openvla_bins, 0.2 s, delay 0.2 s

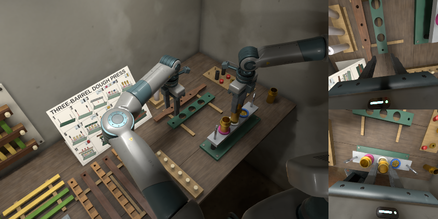R 318 -10 1064, 6 66 75, 72 -55 42, 37. L 37 -2 1151, 6 66 74, 66 53 -53, 53. Base. Camera 997, -6 -66 -75

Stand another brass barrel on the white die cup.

128 128 129 127 128 129 0 128 128 128 128 128 128 106 128 128 128
